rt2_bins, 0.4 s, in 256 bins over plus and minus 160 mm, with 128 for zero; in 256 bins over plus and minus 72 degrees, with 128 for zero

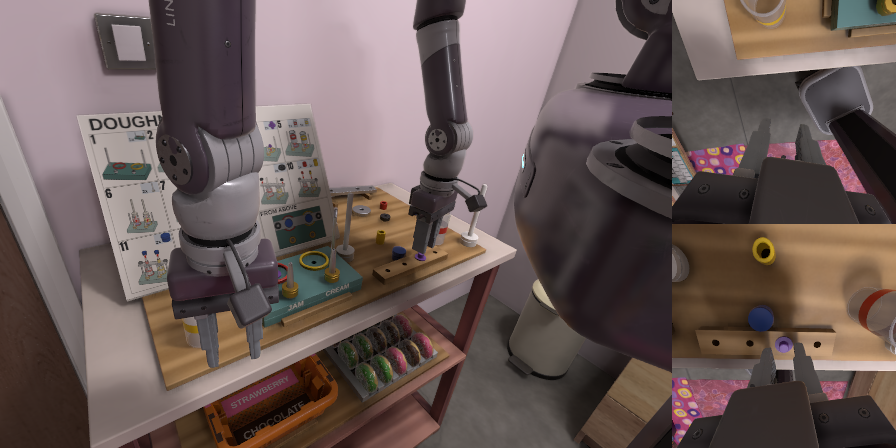R 284 -260 64, 0 0 -100, -23 -97 0, 25. L 366 189 126, 0 0 -100, -65 -76 0, 33. Base. Camera 148 371 438, 42 -76 -49, -85 -52 7

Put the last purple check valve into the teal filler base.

0 129 128 115 128 128 128 188 128 128 128 128 128 128 166 128 128 128
